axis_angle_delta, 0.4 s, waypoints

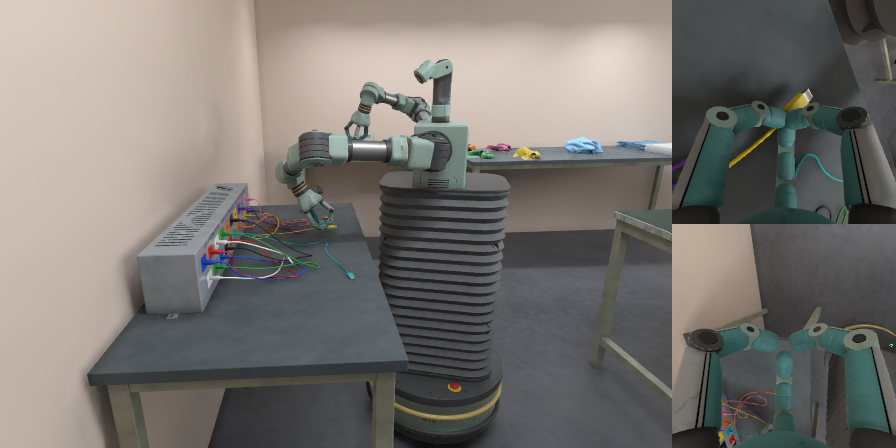R 423 -412 267, 36 -13 -93, -87 31 -38, 13, tips 0 -14 132, 12 7 132, -13 8 133. L 403 163 27, -52 -11 -85, -83 -18 53, 0, tips 0 8 133, 7 -1 134, -7 -1 134. Base. Camera 11 1543 487, 24 -92 -30, -97 -24 -2

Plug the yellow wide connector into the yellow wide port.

right position: 0.0 0.0 0.0; rotation: -0.92 0.39 0.03 0.1; gripper: 1.3; thumb: 0.0 0.0 0.0; index: 0.0 0.0 0.0; middle: 0.0 0.0 0.0
left position: 0.0 0.0 1.2; rotation: 0.02 0.99 -0.13 0.1; gripper: 0.6; thumb: 0.0 -1.2 -0.9; index: -1.9 0.9 -1.7; middle: 2.0 0.9 -1.7
base: 0.0 0.0 0.0
